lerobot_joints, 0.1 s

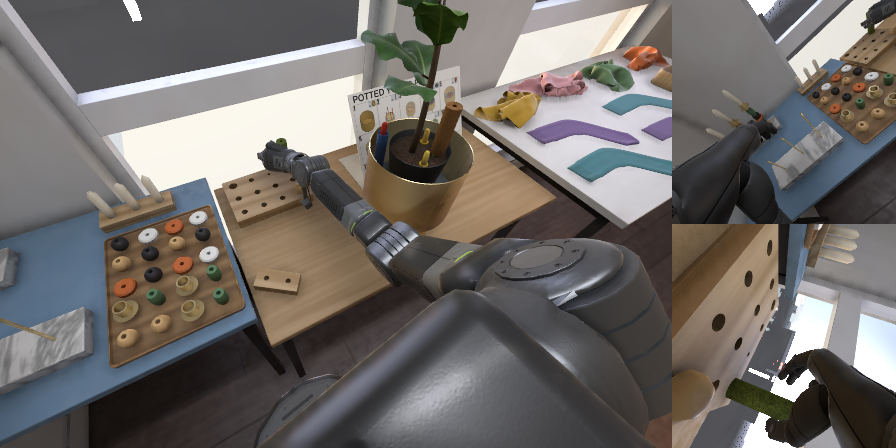R joints 36 15 -11 57 33 -19 -90, 716 -319 114, 76 -51 -40, 56 83 0, 53, tips 15 13 124, 24 80 126, 7 81 125, -10 40 66, -21 39 59. L joints 101 97 -87 121 89 -65 11, 372 404 338, 0 0 -100, -97 26 0, 96, tips 15 31 112, 21 -124 112, 4 -125 113, -13 -125 110, -29 -121 89. Torso joints 316. Base. Head -36 52. Camera 64 -43 680, 48 -36 -80, -59 -81 2
{"right_j1.pos": 35.8, "right_j2.pos": 15.2, "right_j3.pos": -10.8, "right_j4.pos": 56.9, "right_j5.pos": 32.7, "right_j6.pos": -19.0, "right_j7.pos": -89.9, "right_grip.pos": 55, "right_thumb_x.pos": 14.7, "right_thumb_y.pos": 12.8, "right_thumb_z.pos": 124.1, "right_index_x.pos": 23.9, "right_index_y.pos": 80.3, "right_index_z.pos": 125.5, "right_middle_x.pos": 6.7, "right_middle_y.pos": 80.6, "right_middle_z.pos": 124.9, "right_ring_x.pos": -9.9, "right_ring_y.pos": 40.1, "right_ring_z.pos": 66.0, "right_little_x.pos": -21.1, "right_little_y.pos": 39.5, "right_little_z.pos": 59.1, "left_j1.pos": 100.9, "left_j2.pos": 96.8, "left_j3.pos": -87.1, "left_j4.pos": 121.2, "left_j5.pos": 89.0, "left_j6.pos": -64.8, "left_j7.pos": 10.9, "left_grip.pos": 100, "left_thumb_x.pos": 14.5, "left_thumb_y.pos": 30.8, "left_thumb_z.pos": 112.4, "left_index_x.pos": 21.3, "left_index_y.pos": -124.0, "left_index_z.pos": 112.0, "left_middle_x.pos": 4.4, "left_middle_y.pos": -124.6, "left_middle_z.pos": 113.3, "left_ring_x.pos": -12.7, "left_ring_y.pos": -125.1, "left_ring_z.pos": 109.9, "left_little_x.pos": -29.3, "left_little_y.pos": -120.6, "left_little_z.pos": 88.7, "t1.pos": 316.4, "forward.pos": 0.0, "left.pos": 0.0, "turn_left.pos": 0.0, "pan.pos": -36.0, "tilt.pos": 51.8}

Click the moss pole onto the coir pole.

{"right_j1.pos": 35.5, "right_j2.pos": 15.6, "right_j3.pos": -10.9, "right_j4.pos": 57.1, "right_j5.pos": 33.2, "right_j6.pos": -18.9, "right_j7.pos": -90.0, "right_grip.pos": 55, "right_thumb_x.pos": 14.1, "right_thumb_y.pos": 12.3, "right_thumb_z.pos": 124.1, "right_index_x.pos": 23.8, "right_index_y.pos": 80.5, "right_index_z.pos": 125.5, "right_middle_x.pos": 6.7, "right_middle_y.pos": 80.6, "right_middle_z.pos": 124.9, "right_ring_x.pos": -9.9, "right_ring_y.pos": 40.0, "right_ring_z.pos": 65.9, "right_little_x.pos": -21.7, "right_little_y.pos": 39.5, "right_little_z.pos": 58.4, "left_j1.pos": 100.9, "left_j2.pos": 96.8, "left_j3.pos": -87.1, "left_j4.pos": 121.2, "left_j5.pos": 89.0, "left_j6.pos": -64.8, "left_j7.pos": 10.9, "left_grip.pos": 100, "left_thumb_x.pos": 14.5, "left_thumb_y.pos": 30.9, "left_thumb_z.pos": 112.4, "left_index_x.pos": 21.2, "left_index_y.pos": -124.3, "left_index_z.pos": 111.2, "left_middle_x.pos": 4.4, "left_middle_y.pos": -124.6, "left_middle_z.pos": 113.3, "left_ring_x.pos": -12.6, "left_ring_y.pos": -125.1, "left_ring_z.pos": 109.9, "left_little_x.pos": -29.2, "left_little_y.pos": -121.0, "left_little_z.pos": 88.4, "t1.pos": 316.4, "forward.pos": 0.0, "left.pos": -0.1, "turn_left.pos": 0.0, "pan.pos": -35.9, "tilt.pos": 51.8}
